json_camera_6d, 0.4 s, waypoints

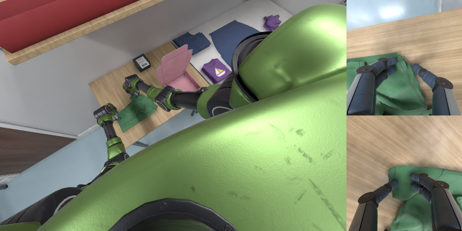R -334 -178 995, 3 32 95, 96 25 -12, 24, tips 0 -21 145, 12 20 147, -12 20 147. L -453 -3 939, 0 33 94, -35 -89 31, 32, tips 0 25 145, 12 -24 147, -12 -24 147. Base. Camera 1709, 0 -31 -95
{"right": {"position": [-0.334, -0.178, 0.995], "rotation": [0.271, -0.915, 0.300, 0.962, 0.247, -0.115], "gripper": 0.024, "thumb": [0.000, -0.021, 0.145], "index": [0.012, 0.020, 0.147], "middle": [-0.012, 0.020, 0.147]}, "left": {"position": [-0.453, -0.003, 0.939], "rotation": [-0.937, 0.329, -0.112, -0.348, -0.885, 0.309], "gripper": 0.032, "thumb": [0.000, 0.025, 0.145], "index": [0.012, -0.024, 0.147], "middle": [-0.012, -0.024, 0.147]}, "base": [0.000, 0.000, 0.000]}

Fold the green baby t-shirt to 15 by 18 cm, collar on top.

{"right": {"position": [-0.332, -0.177, 0.997], "rotation": [0.271, -0.915, 0.300, 0.962, 0.247, -0.116], "gripper": 0.014, "thumb": [0.000, -0.016, 0.145], "index": [0.012, 0.014, 0.147], "middle": [-0.012, 0.015, 0.147]}, "left": {"position": [-0.453, -0.001, 0.939], "rotation": [-0.937, 0.329, -0.113, -0.348, -0.885, 0.308], "gripper": 0.023, "thumb": [0.000, 0.021, 0.145], "index": [0.012, -0.019, 0.147], "middle": [-0.012, -0.018, 0.146]}, "base": [0.000, 0.000, 0.000]}
